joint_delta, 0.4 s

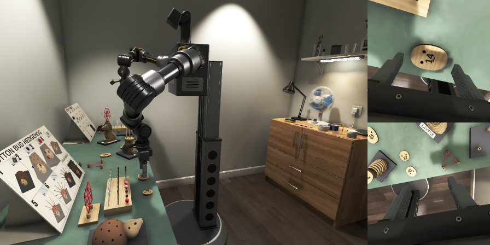R joints 111 41 -116 125 -71 6 -17, 440 -279 322, 1 0 -100, 14 -99 0, 66. L joints 63 44 -116 116 -55 -36 -16, 313 285 38, 0 0 -100, 15 -99 0, 87. Torso joints 875. Base. Camera 297 1176 480, -20 -96 -22, -98 20 2

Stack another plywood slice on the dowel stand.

R500500500501500500501500 L473486495455537496464472 B500500500
